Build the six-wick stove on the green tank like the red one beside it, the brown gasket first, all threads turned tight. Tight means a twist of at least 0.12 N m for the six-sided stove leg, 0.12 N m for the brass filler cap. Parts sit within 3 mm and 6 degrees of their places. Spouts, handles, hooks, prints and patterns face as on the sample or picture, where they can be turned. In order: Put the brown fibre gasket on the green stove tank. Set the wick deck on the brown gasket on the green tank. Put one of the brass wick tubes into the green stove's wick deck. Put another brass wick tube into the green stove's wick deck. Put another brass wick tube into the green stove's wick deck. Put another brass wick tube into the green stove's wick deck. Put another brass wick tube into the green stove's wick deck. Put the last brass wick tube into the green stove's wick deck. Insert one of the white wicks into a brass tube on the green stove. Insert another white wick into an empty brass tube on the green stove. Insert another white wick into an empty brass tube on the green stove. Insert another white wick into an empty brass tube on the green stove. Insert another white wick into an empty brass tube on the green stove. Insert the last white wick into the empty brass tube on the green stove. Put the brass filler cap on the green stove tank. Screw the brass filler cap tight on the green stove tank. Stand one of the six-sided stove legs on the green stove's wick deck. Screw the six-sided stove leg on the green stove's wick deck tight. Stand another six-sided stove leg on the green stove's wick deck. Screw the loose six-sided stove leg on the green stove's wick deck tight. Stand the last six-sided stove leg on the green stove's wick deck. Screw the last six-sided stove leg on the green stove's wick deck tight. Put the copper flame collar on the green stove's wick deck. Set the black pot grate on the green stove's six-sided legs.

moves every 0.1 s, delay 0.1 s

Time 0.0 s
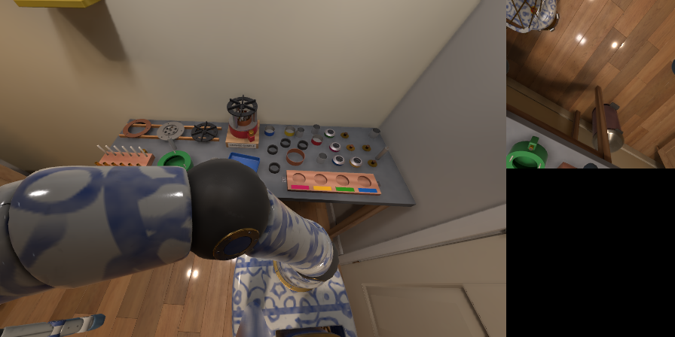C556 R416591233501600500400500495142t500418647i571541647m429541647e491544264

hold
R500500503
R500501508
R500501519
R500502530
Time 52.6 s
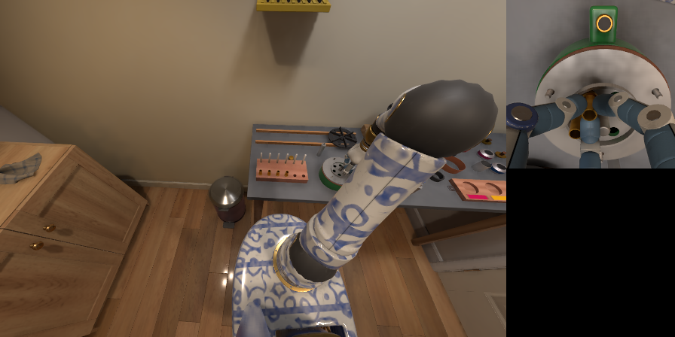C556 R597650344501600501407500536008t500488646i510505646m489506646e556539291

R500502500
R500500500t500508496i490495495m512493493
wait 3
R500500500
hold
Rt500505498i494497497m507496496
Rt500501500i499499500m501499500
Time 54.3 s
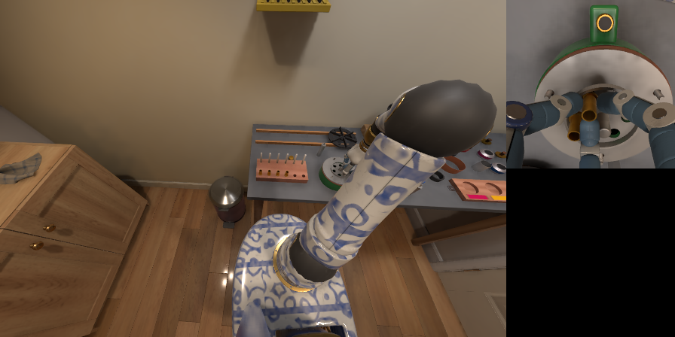C556 R597651344501600501407500536016t500484646i513507646m486507646e556540291

R500494500
R499489500
R496485500i502501500
R488485500t500499500
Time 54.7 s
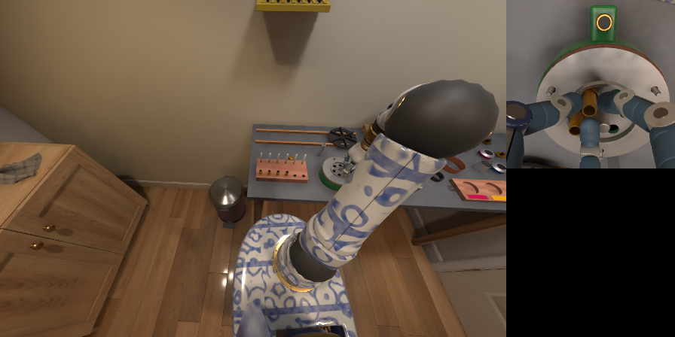C556 R597648344501600501407500536017t500484646i514507646m485508646e555539290

R477488501500498501500t500497500i503502500m498502500
R463492502500497501500t500497501
R452497502500496500500t500497501
R443500502500496500500
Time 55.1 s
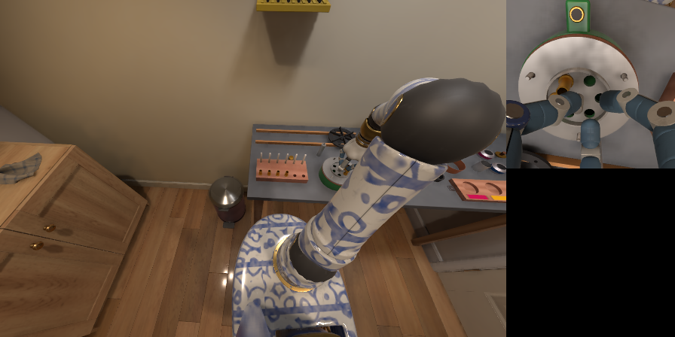C556 R587643345500600501406500534021t500482646i516509646m484509646e550536286

R439503503499496501500
R437504503499495501500
R438505503499495501500
R440506502500496501500
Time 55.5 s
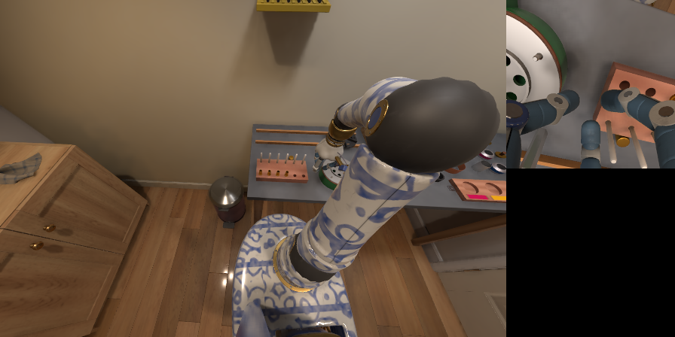C556 R562644346501600501404500528023t500480647i517509646m483510646e542534281

R446508502500496501500
R456510502500497501500
R468512502500498501500
R482511501
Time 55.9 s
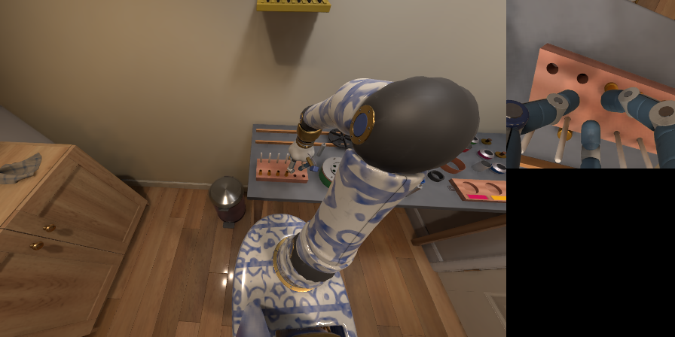C556 R540647346501600501403500523023t500480647i517509646m483510646e538534282

R491508501500499501500
R497504500
hold
hold
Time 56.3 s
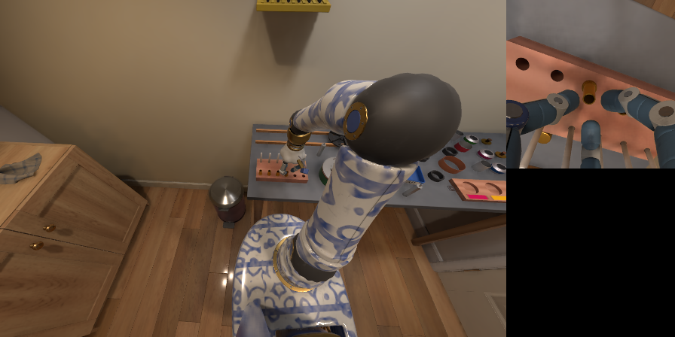C556 R535651347500600500402500521023t500480647i517509646m483510646e537534284

R501502500
R502505500
R502509500499500500500
R501512500
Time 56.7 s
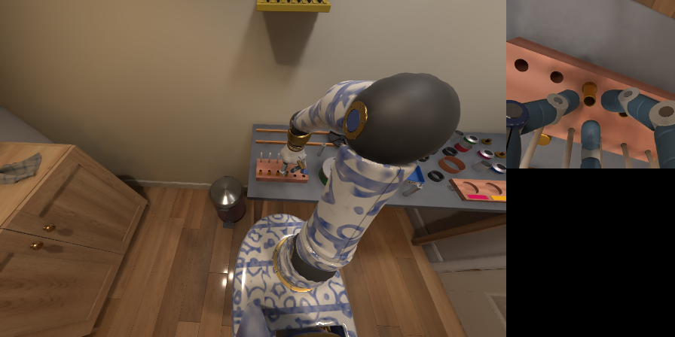C556 R535652347500600501402500521023t500480647i517509646m483510646e538535285

R500511500
R500507500
R500503500
hold
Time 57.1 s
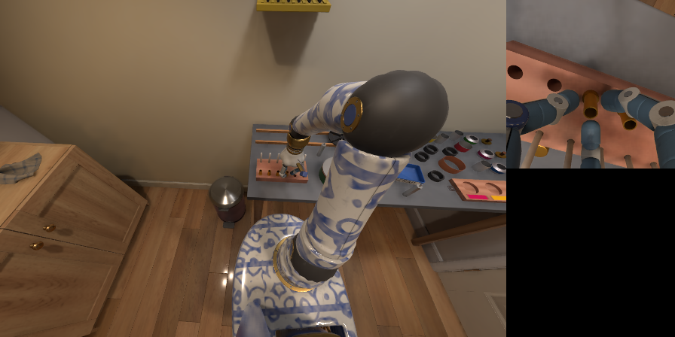C556 R535656346500600500402500521023t500480647i517509646m483510646e538536289

hold
Rt500503500i498499500m502499500
Rt500505500i496498500m503498500
Rt500505500m503498500
Rt500505500i496498500m504498500
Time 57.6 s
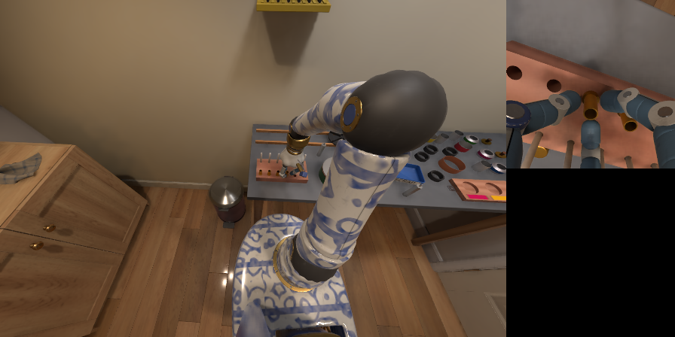C556 R535656346500600500402500521020t500482647i516509646m484509646e538536289

Rt500505500i496498500m504498500
Rt500505500i496498500m504498500
Rt500505500i496498500m504498500
Rt500502499i498499499m502499499
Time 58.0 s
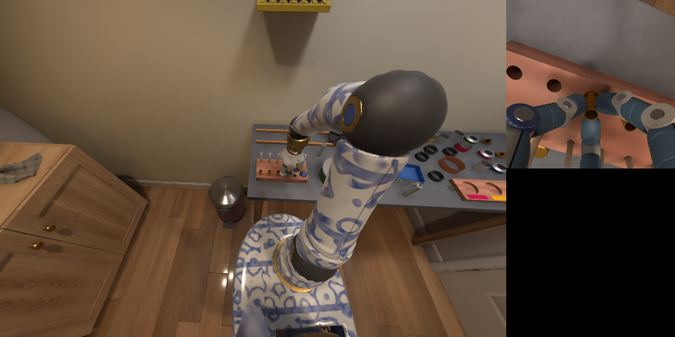C556 R535656346500600500402500521010t500488647i512507647m488507647e538536289

Rt500505497i493496496m507496496
Rt500509494i488493492m512493492
Rt500511494i487493492m513492492
hold
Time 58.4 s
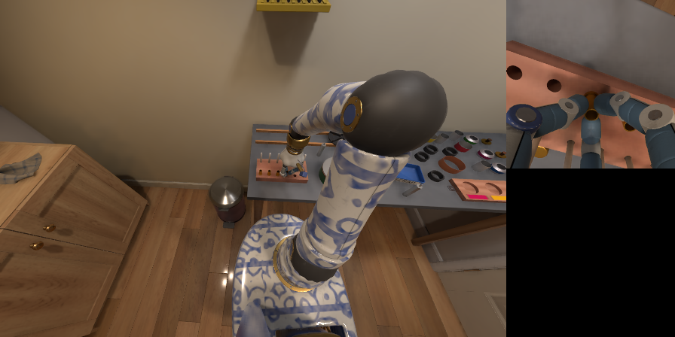C556 R535656346500600500402500521008t500490646i510506646m489507646e538536289

Rt500509495
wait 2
R500496500
R501491500
R502485500
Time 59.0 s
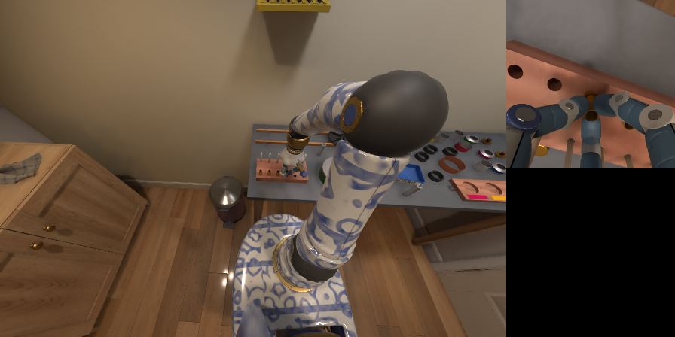C556 R535655346500600500402500521007t500490646i510505646m489507646e538536288

R505481500
R515480502500501500500
R527482504500502500500
R539485506500503500500
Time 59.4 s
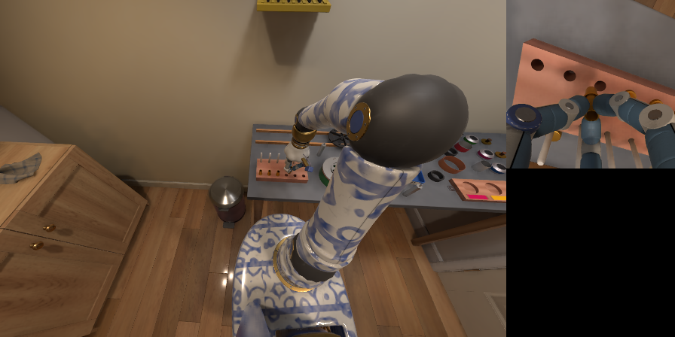C556 R540648347500600500403500522007t500490646i510505646m489507646e538534283

R549486507500504499500
R555488508500504499500
R557489509500504500500i487495493m512492492
R557490509500504500500
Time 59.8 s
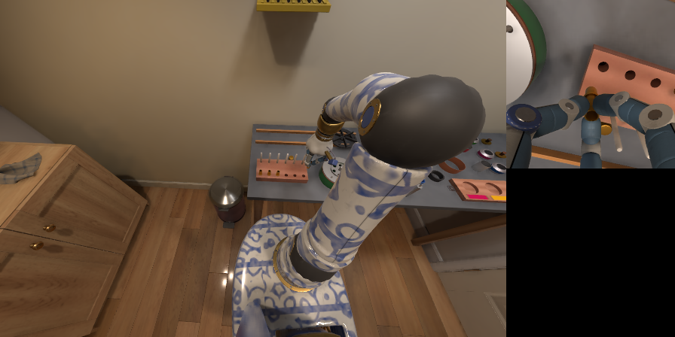C556 R560642350500600500404500527007t500490646i510505646m489507646e542535284

R558491509500504499500
R556494508500504499500
R551497507500504499500
R541504506500503499500
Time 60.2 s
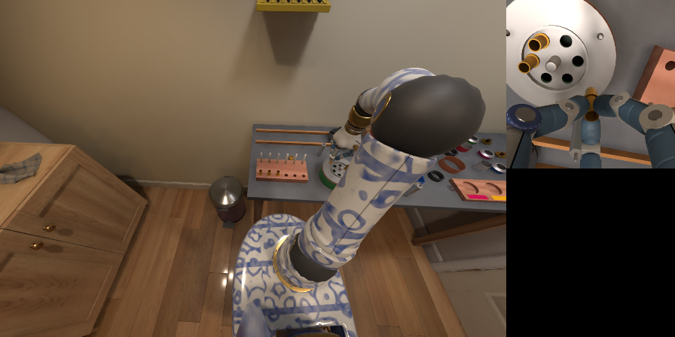C556 R584639354499600500406499533007t500490646i510506646m489507646e550537289

R531509505500502499500
R518511503
R507510501
R501505500
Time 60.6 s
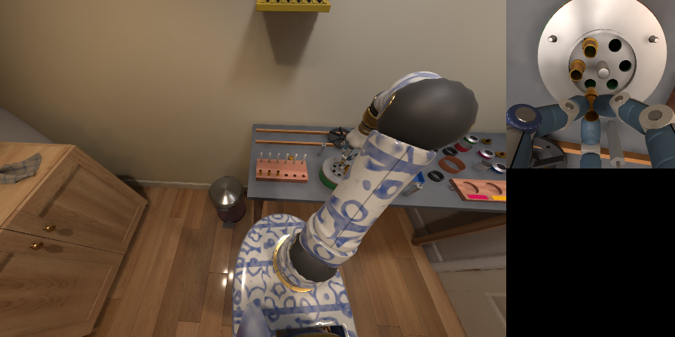C556 R595643356500600499406500535007t500490646i510506646m489507646e556541295

hold
hold
R500500500
R500502500
R500505500501500500500
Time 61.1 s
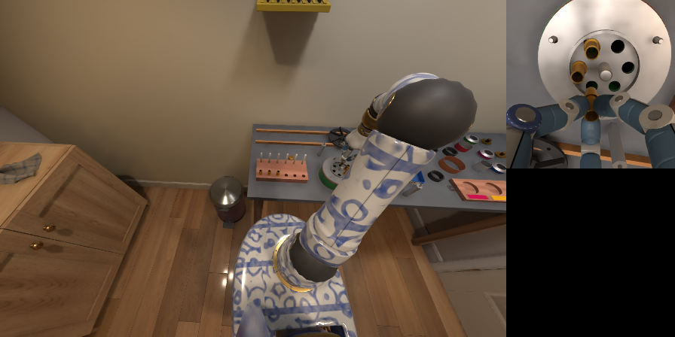C556 R596644356500600500406500535007t500490646i510506646m489507646e557542295

R499506499
R499506499
R500505500
R500505500
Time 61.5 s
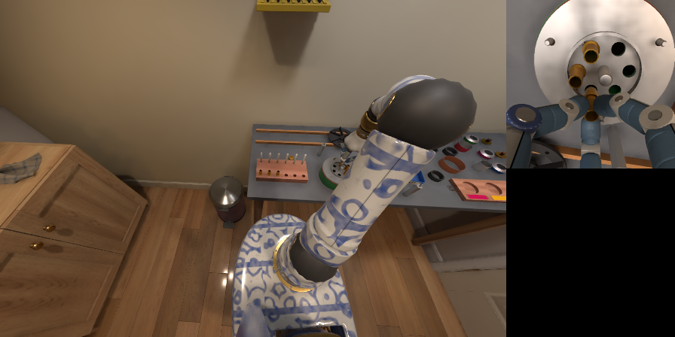C556 R595646355500600500406500535007t500490646i510506646m489507646e557542296

R500505500
R500505500
R500505500
R500506500
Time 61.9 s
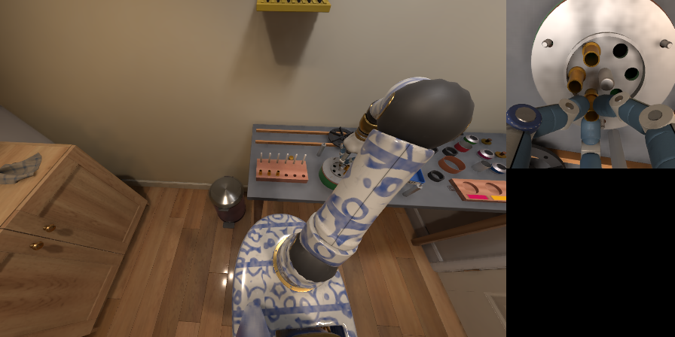C556 R595649356500600501406500535007t500490646i510506646m489507646e558542297

R500506500
R500505500
R500504500m514492492
R500503500
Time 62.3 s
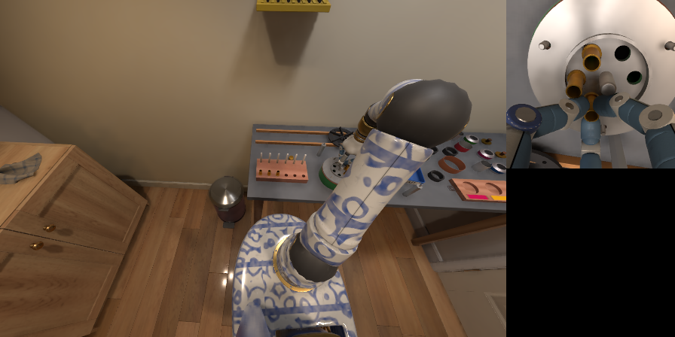C556 R595651356500600501406500535007t500490646i510506646m489507646e558543298

R500500500
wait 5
Rt499508496i488495494m513493493
Rt500504498i494498497m506497497
Rt500499500i500500501m500499500
Ri501500500m499500500
Rt500498500i501501500m499501500
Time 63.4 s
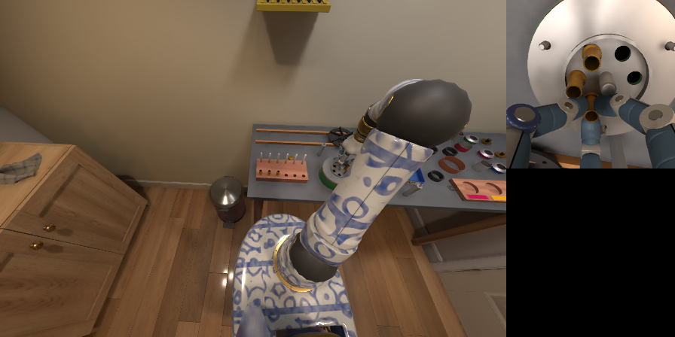C556 R596651356500600501406500535009t500489646i510506646m488507646e558543298

Rt500498500i502501500m498501500
Rt500497500i503502500m498502500
Ri504502500m498502500
Rm499501500
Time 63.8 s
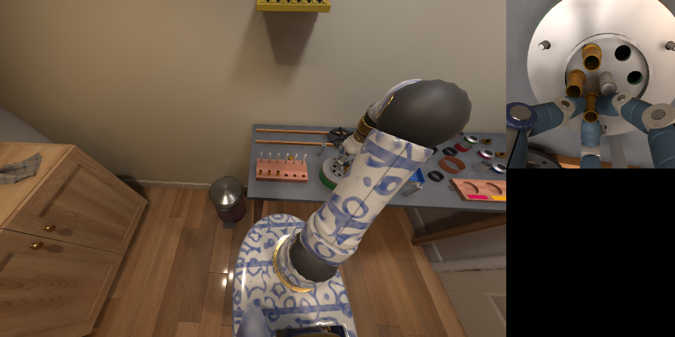C556 R596651356500600501406500535014t500486646i512507646m486508646e558543298

Ri503501500m501499500
hold
R500499500
R500497500i502500500
R500493500
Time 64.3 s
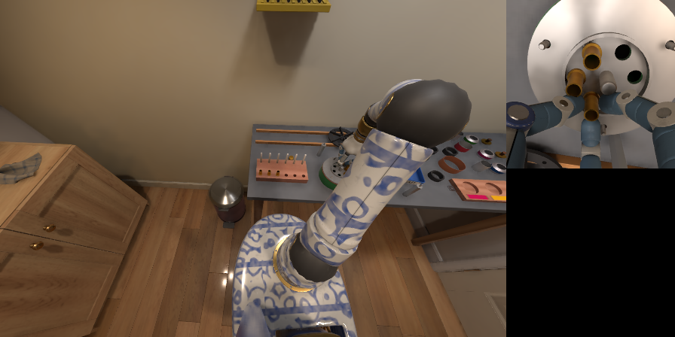C556 R596651356500600501406500535016t500485646i514509646m486508646e558543298

R500488500i500499500
R495485499t500498500m499500500
R486484498i499500501m499501500
R473486497500498501500t500496500i502502501m497502500
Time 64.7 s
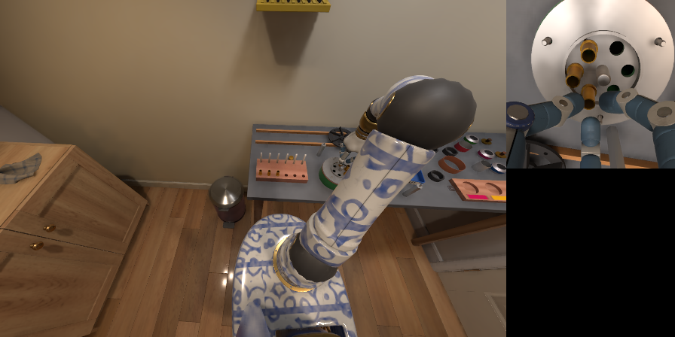C556 R594646355500600501406500535016t500484646i515508646m486508646e557542296

R461489495500497501500
R451493494500497500500t500497500
R443496493500497500500
R439498493500496501500
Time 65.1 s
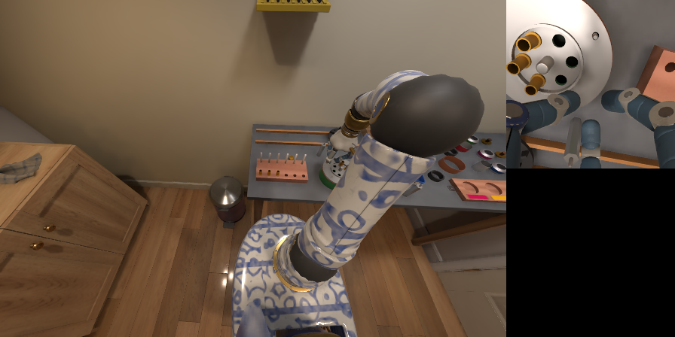C556 R577642353500600501405500532023t500481646i517510647m484510646e549537289

R439499493499496501500
R438500493499496501500
R438500493500496500500
R441502493500496501500
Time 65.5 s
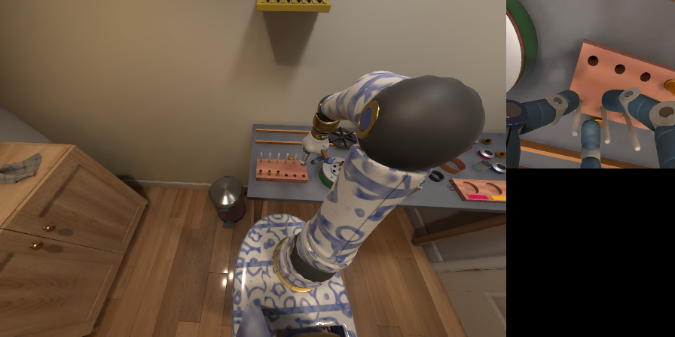C556 R551641350500600501404500526023t500480646i517510647m483510646e541534282

R443507493500496501500
R453513495499497501500
R466519496499498501500
R480519498
